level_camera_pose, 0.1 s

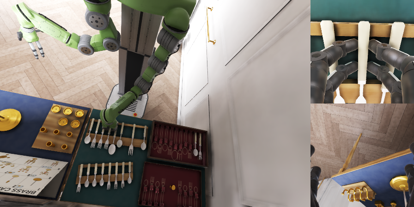R -614 840 719, -31 95 -2, 73 23 -65, 126, tips 18 -74 147, 18 74 147, -18 74 147, -18 -74 147. L -90 1080 298, 0 100 0, 100 0 -8, 11, tips 18 14 147, 18 -12 147, -18 -12 147, -18 14 147. Base. Camera 1100, 20 88 43, 97 -22 0
R347710430469595498573523435126t500500500i500500500m500500500r500500500 L478770324500600500600500492011t500500500i500500500m500500500r500500500 B500500500

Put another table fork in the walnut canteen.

L478770324500600500600500492000t500488494i500517492m500517492r500484492
